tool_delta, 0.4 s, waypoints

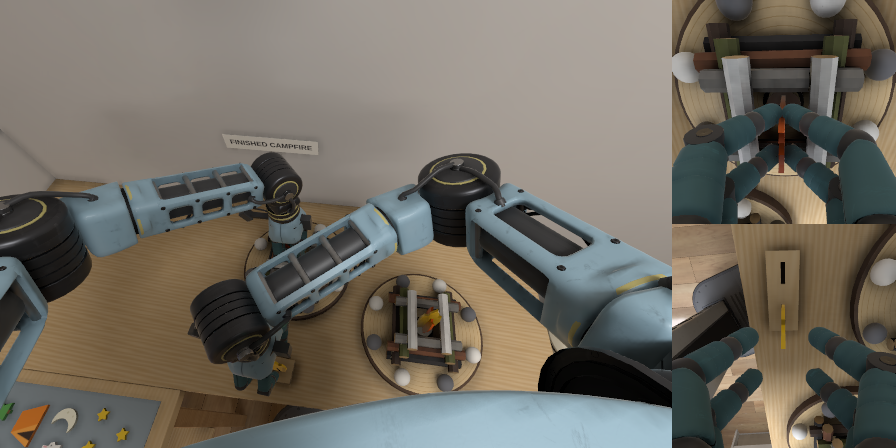R -115 558 96, 0 100 0, 19 0 98, 36, tips 19 -26 131, 19 26 131, -19 26 131, -19 -26 131. L -93 600 329, 2 100 -3, 15 2 99, 0, tips 19 6 130, 19 -9 130, -19 -9 131, -19 6 131. Base. Camera 1463, 0 84 55, 100 0 0

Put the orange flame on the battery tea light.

R500500549500500500482t500511500i500491500m500492500r500509500 L500500499500500500510t500508501i500492501m500492500r500509500 B500500500
